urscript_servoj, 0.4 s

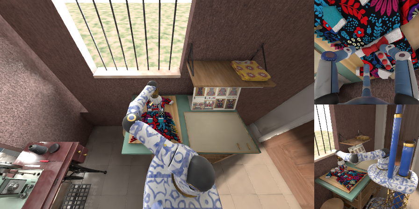R joints -59 90 -84 81 80 81 -47, 571 144 89, -1 -16 -99, 90 43 -8, 63, tips 0 -38 147, 38 22 149, -32 18 147. Torso joints 592. Base. Head 0 52. Camera 14 150 830, 62 0 -78, 0 -100 0
servoj([-1.0376, 1.5631, -1.4581, 1.4223, 1.3883, 1.4085, -0.8124])
rq_move(142)
set_thumb([0.000, -0.038, 0.147])
set_index([0.038, 0.022, 0.149])
set_middle([-0.032, 0.018, 0.147])
set_torso([0.592])
set_base([0.000, 0.000, 0.0000])
set_head([0.0016, 0.9000])

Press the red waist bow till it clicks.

servoj([-1.0502, 1.5318, -1.4757, 1.4199, 1.3469, 1.4327, -0.7962])
rq_move(118)
set_thumb([0.000, -0.042, 0.147])
set_index([0.044, 0.026, 0.147])
set_middle([-0.036, 0.020, 0.147])
set_base([0.000, 0.000, 0.0010])
set_head([0.0034, 0.9002])
